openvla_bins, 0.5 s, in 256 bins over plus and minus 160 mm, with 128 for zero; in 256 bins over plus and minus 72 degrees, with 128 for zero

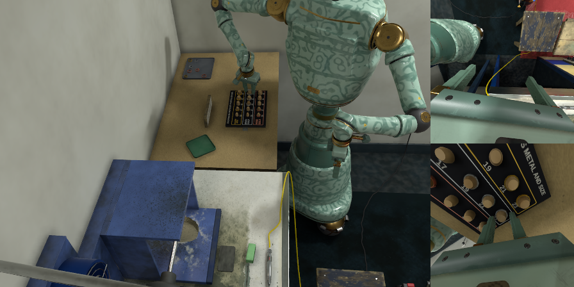R 174 -269 2069, 16 58 80, -86 -31 40, 32. L 464 75 1559, 10 69 72, -30 71 -63, 110. Base. Camera 1358, -10 -69 -72

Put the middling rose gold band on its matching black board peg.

88 84 129 128 128 128 74 128 128 128 128 128 128 255 128 128 128
